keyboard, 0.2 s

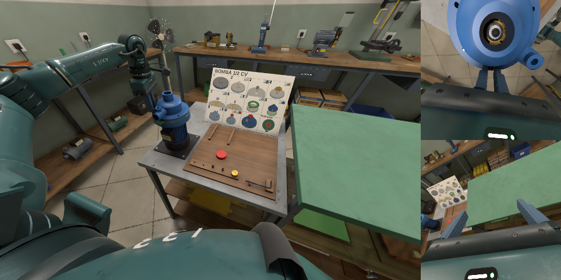R 535 12 -84, 26 50 82, 92 14 -38, 110. L -234 285 505, 1 100 0, -3 0 -100, 14. Base. Head 20 42. Camera 495, 0 67 74, 100 0 0

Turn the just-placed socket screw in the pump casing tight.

L> d1 s4 q26
